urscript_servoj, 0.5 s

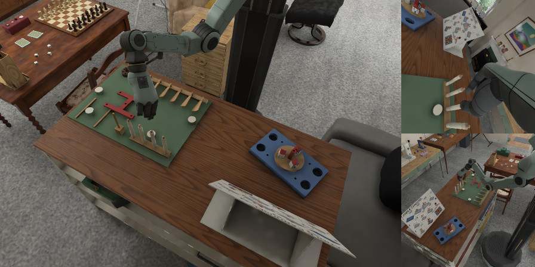R joints 29 40 77 33 -95 -70, 720 -221 1080, 15 -13 -98, 68 73 0, 10, tips 20 35 148, 21 76 150, 8 53 90, -13 48 80. Torso joints 759. Base. Camera 1226 194 1851, -53 -20 -82, -38 92 2
servoj([0.5008, 0.6986, 1.3461, 0.5833, -1.6618, -1.2218])
rq_move(232)
set_thumb([0.020, 0.035, 0.148])
set_index([0.021, 0.076, 0.150])
set_middle([0.008, 0.053, 0.090])
set_ring([-0.013, 0.048, 0.080])
set_torso([0.759])
set_base([0.000, 0.000, 0.0000])

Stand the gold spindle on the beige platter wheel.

servoj([0.6234, 0.8366, 1.0301, 0.5473, -1.4700, -1.2609])
set_thumb([0.020, 0.036, 0.148])
set_index([0.021, 0.077, 0.150])
set_middle([0.007, 0.053, 0.090])
set_ring([-0.013, 0.049, 0.079])
set_base([0.000, 0.000, 0.0003])
